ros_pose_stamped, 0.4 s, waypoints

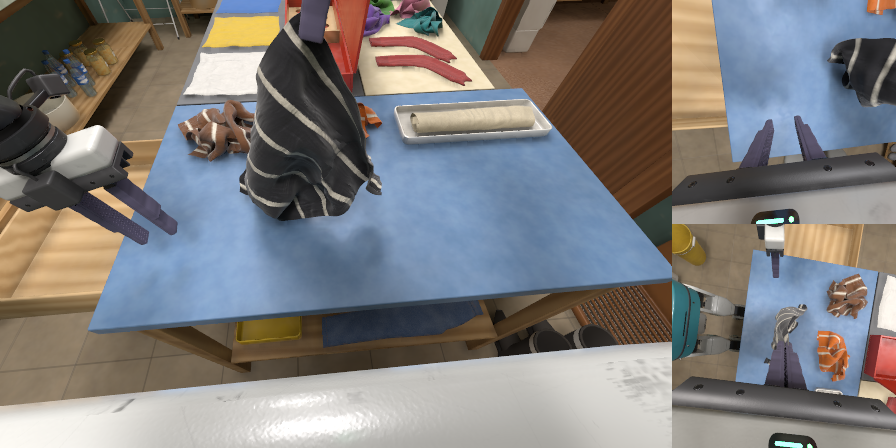R 465 -11 1134, 0 24 -97, 100 0 0, 2. L 403 260 883, 2 -21 -98, 15 -97 21, 39. Base. Head -5 56. Camera 141 -6 1252, 56 -5 -83, -9 -100 0
right_pose: {position: {x: 0.4653, y: -0.0107, z: 1.1337}, orientation: {x: -0.700, y: -0.704, z: -0.086, w: 0.084}}
right_gripper: {position: 0.0018}
left_pose: {position: {x: 0.4027, y: 0.2598, z: 0.8831}, orientation: {x: 0.992, y: 0.078, z: 0.000, w: 0.103}}
left_gripper: {position: 0.0391}
base: {forward: 0.0000, left: 0.0000, turn_left: 0.000}
head: {pan: -0.087, tilt: 0.977}

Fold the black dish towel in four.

right_pose: {position: {x: 0.4561, y: -0.0084, z: 1.1599}, orientation: {x: -0.694, y: -0.699, z: -0.120, w: 0.118}}
right_gripper: {position: 0.0007}
left_pose: {position: {x: 0.4038, y: 0.2685, z: 0.8894}, orientation: {x: 0.988, y: -0.058, z: 0.011, w: 0.141}}
